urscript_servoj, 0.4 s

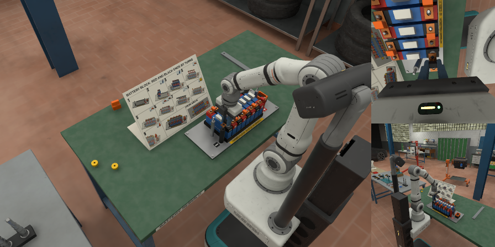R joints 2 -7 140 0 47 90, 345 -11 146, 0 0 -100, -100 4 0, 19. Torso joints 462. Base. Camera -139 691 1117, 47 -44 -76, -69 -72 -1
servoj([0.0392, -0.1223, 2.4451, 0.0037, 0.8174, 1.5730])
rq_move(210)
set_torso([0.462])
set_base([0.000, 0.000, 0.0000])

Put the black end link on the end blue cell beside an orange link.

servoj([0.0408, -0.1086, 2.4552, 0.0110, 0.7949, 1.5693])
rq_move(231)
set_base([0.000, 0.000, -0.0004])
